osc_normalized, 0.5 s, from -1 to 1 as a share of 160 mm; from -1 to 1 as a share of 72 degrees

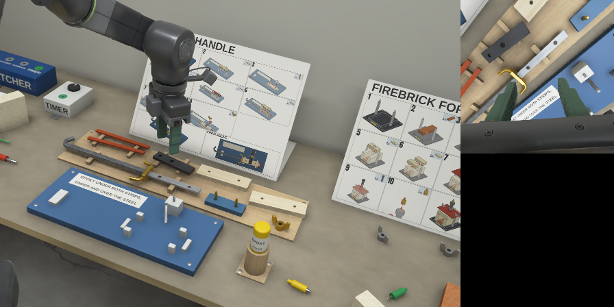R 395 -430 139, 0 0 -100, -96 -28 0, 54. Base. Camera -494 -298 772, 77 -24 -59, -23 -97 10

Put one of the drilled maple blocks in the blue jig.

[0.032, -0.361, -0.204, 0.005, -0.003, -0.283, 0.02, 0.000, 0.000, 0.000]
